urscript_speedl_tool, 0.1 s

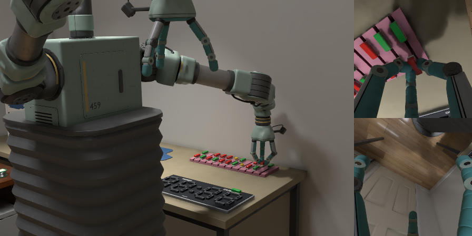R -10 83 913, 0 100 0, 61 0 79, 142, tips 0 -82 147, 71 41 147, -71 41 147. L 319 536 1666, 0 100 0, 76 0 -65, 5, tips 0 14 145, 5 -7 143, -4 -7 144. Base. Camera 590, -1 21 98, 100 3 0

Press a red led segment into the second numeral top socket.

speedl(in_tool([0.000, 0.000, 0.000, 0.00, 0.00, 0.00]), a=5) # right
rq_move(0) # right
set_thumb([0.000, 0.000, 0.000]) # right
set_index([0.000, 0.000, 0.000]) # right
set_middle([0.000, 0.000, 0.000]) # right
speedl(in_tool([0.000, 0.000, 0.000, 0.00, 0.00, 0.00]), a=5) # left
rq_move(176) # left
set_thumb([0.000, 0.000, 0.000]) # left
set_index([0.000, 0.000, 0.000]) # left
set_middle([0.000, 0.000, 0.000]) # left
set_base([0.000, 0.000, 0.00])
